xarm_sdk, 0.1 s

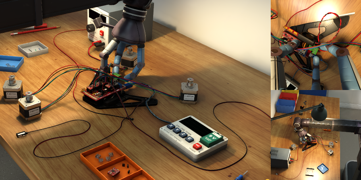R 32 735 42, 4 -29 -96, -4 96 -29, 50, tips 0 -53 147, 23 7 148, -18 12 147. Camera 882 102 589, -68 55 -49, 61 79 4
arm.set_servo_cartesian([32.0, 735.3, 41.7, -163.1, 1.8, -177.3])
arm.set_gripper_position(299)
arm.move_thumb(0.0, -53.3, 147.1)
arm.move_index(22.7, 6.7, 147.6)
arm.move_middle(-18.5, 11.9, 147.1)

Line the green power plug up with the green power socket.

arm.set_servo_cartesian([31.5, 735.6, 41.4, -163.1, 1.7, -177.2])
arm.set_gripper_position(305)
arm.move_thumb(0.0, -52.3, 147.1)
arm.move_index(22.7, 10.8, 147.6)
arm.move_middle(-19.1, 11.9, 147.1)
